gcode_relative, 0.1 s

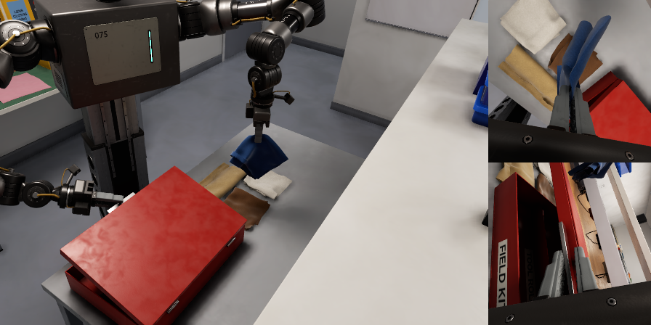R 339 -156 170, 43 87 -25, 31 12 94, 15. L 435 275 297, 0 0 -100, 81 -59 0, 4. Base. Camera 1167 -391 941, -61 52 -60, 60 79 7

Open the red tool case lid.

T1 G91 G1 X3.9 Y1.6 Z10.5 A-0.7 B1.6 C0.0 S13.9
T2 G91 G1 X0.0 Y0.0 Z0.0 A0.0 B0.0 C0.0 S1.7
